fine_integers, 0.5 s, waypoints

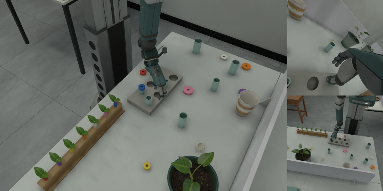R 457 -169 105, 0 0 -100, 91 -42 0, 44, tips 15 17 125, 24 77 126, 6 76 125. Base. Camera 918 -742 938, -45 46 -76, 72 70 0
45741,-16860,10474,26502,16847,50,4411,1452,1732,12450,2363,7654,12562,612,7633,12541,0,0,0

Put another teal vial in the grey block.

55132,1649,10777,22244,22196,12,4516,1465,1649,12450,2361,7704,12558,608,7681,12537,-2,0,-1
